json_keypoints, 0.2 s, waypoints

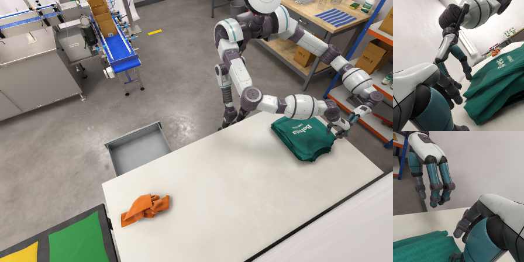R 848 152 926, 0 -1 -100, 72 70 -1, 30, tips 21 33 153, 30 83 154, 6 83 155. L 833 298 897, 16 -57 -81, -21 78 -59, 44, tips 21 -26 153, 30 -90 155, 6 -90 155. Base. Camera 1195 -943 2094, -54 23 -81, 44 89 -5
{"right": {"points": [848.0, 152.7, 1045.9, 829.7, 134.5, 926.0, 865.6, 169.5, 925.7], "thumb": [21.2, 32.7, 153.1], "index": [29.6, 83.3, 154.4], "middle": [5.9, 83.3, 154.6]}, "left": {"points": [814.8, 366.2, 994.1, 826.7, 323.0, 878.3, 840.2, 273.3, 915.7], "thumb": [21.2, -26.2, 152.9], "index": [29.7, -90.0, 154.7], "middle": [5.8, -90.4, 154.6]}, "base": [0.0, 0.0, 0.000]}

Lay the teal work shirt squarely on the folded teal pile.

{"right": {"points": [846.9, 152.2, 1042.8, 828.8, 134.1, 922.9, 864.7, 169.0, 922.7], "thumb": [21.5, 32.6, 153.0], "index": [29.6, 83.8, 154.4], "middle": [5.8, 84.1, 154.6]}, "left": {"points": [814.6, 366.6, 994.3, 826.2, 323.7, 878.4, 839.6, 274.0, 915.6], "thumb": [21.3, -26.2, 152.9], "index": [29.7, -89.8, 154.7], "middle": [5.9, -89.8, 154.6]}, "base": [0.1, 0.0, 0.000]}
